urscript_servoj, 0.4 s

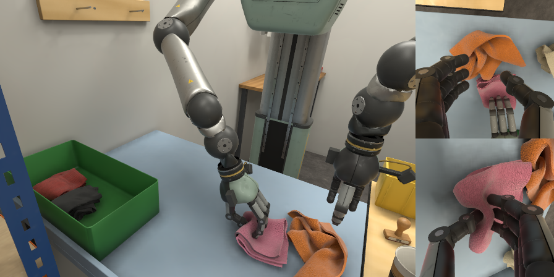R joints 53 3 -93 58 -49 -8 33, 459 126 42, -8 41 -91, -18 89 42, 10, tips 0 -11 142, 23 12 145, 0 17 146, -23 11 145. L joints 71 57 -106 112 -64 -21 -39, 398 293 143, 0 0 -100, 100 0 0, 46, tips 0 32 145, 23 -31 147, 0 -31 147, -23 -31 147. Torso joints 939. Base. Camera 922 271 506, -76 -47 -44, -55 83 5
servoj([0.9271, 0.0498, -1.6277, 1.0130, -0.8566, -0.1372, 0.5834]) # right
rq_move(235) # right
set_thumb([0.000, -0.011, 0.142]) # right
set_index([0.023, 0.012, 0.145]) # right
set_middle([0.000, 0.017, 0.146]) # right
set_ring([-0.023, 0.011, 0.145]) # right
servoj([1.2477, 1.0025, -1.8457, 1.9544, -1.1139, -0.3657, -0.6816]) # left
rq_move(162) # left
set_thumb([0.000, 0.032, 0.145]) # left
set_index([0.023, -0.031, 0.147]) # left
set_middle([0.000, -0.031, 0.147]) # left
set_ring([-0.023, -0.031, 0.147]) # left
set_torso([0.939])
set_base([0.000, 0.000, 0.0000])

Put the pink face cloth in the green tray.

servoj([0.9158, 0.1728, -1.5648, 1.2029, -0.8655, -0.2579, 0.7325]) # right
rq_move(254) # right
set_thumb([0.000, -0.002, 0.139]) # right
set_index([0.023, 0.006, 0.143]) # right
set_middle([0.000, 0.008, 0.143]) # right
set_ring([-0.023, 0.006, 0.143]) # right
set_thumb([0.000, 0.033, 0.145]) # left
set_ring([-0.023, -0.031, 0.146]) # left
